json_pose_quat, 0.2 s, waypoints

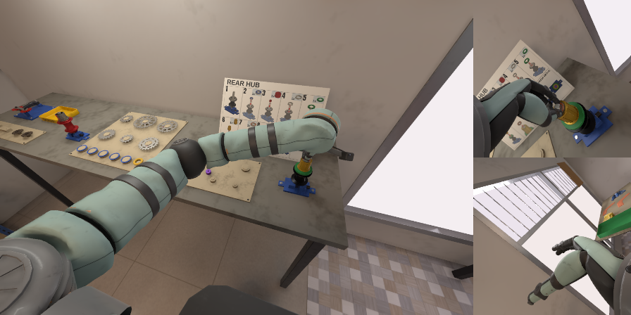R 339 -273 590, 96 27 9, 28 -96 -4, 81, tips 13 -10 103, 18 89 104, 3 90 105. L 539 -49 160, 6 -1 -100, -100 3 -6, 2, tips 13 -32 103, 20 -52 105, 5 -40 99. Base. Head 18 41. Camera 102 28 549, 67 24 -70, 31 -95 -2
{"right": {"position": [0.339, -0.273, 0.590], "rotation": [0.117, -0.670, -0.079, -0.729], "gripper": 0.081, "thumb": [0.013, -0.010, 0.103], "index": [0.018, 0.089, 0.104], "middle": [0.003, 0.090, 0.105]}, "left": {"position": [0.539, -0.049, 0.160], "rotation": [0.017, -0.696, 0.717, -0.024], "gripper": 0.002, "thumb": [0.013, -0.032, 0.103], "index": [0.020, -0.052, 0.105], "middle": [0.005, -0.040, 0.099]}, "base": [0.000, 0.000, 0.000], "head": [0.318, 0.712]}

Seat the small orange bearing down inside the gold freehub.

{"right": {"position": [0.343, -0.275, 0.589], "rotation": [0.117, -0.671, -0.078, -0.728]}, "left": {"position": [0.540, -0.050, 0.144], "rotation": [0.013, -0.695, 0.719, -0.013], "gripper": 0.000, "thumb": [0.014, -0.044, 0.099], "index": [0.018, -0.044, 0.103], "middle": [0.005, -0.045, 0.103]}}
